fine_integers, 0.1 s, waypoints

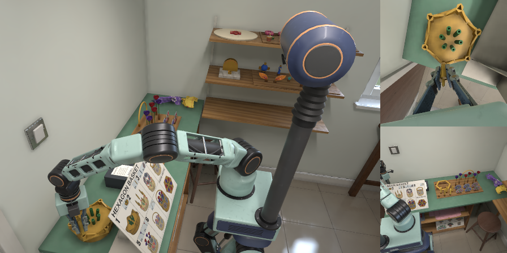R 588 205 117, 0 -1 -100, -82 -57 1, 14. Base. Camera 141 705 970, 10 -83 -55, -99 -15 6
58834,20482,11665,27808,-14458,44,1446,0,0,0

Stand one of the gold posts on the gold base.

58795,20664,10888,27808,-14454,41,46,-36,77,-9
